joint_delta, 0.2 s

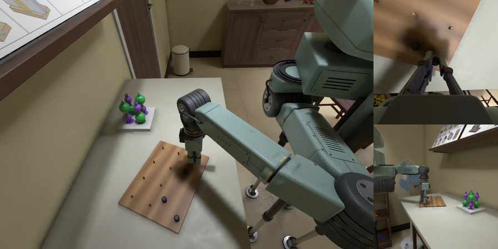R joints -105 98 79 139 76 91 135, 484 174 45, 0 0 -100, 17 -98 0, 14. Torso joints 600. Base. Camera 392 511 583, 22 -65 -72, -96 -28 -4

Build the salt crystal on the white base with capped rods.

R549524470460462514484493 B500500500
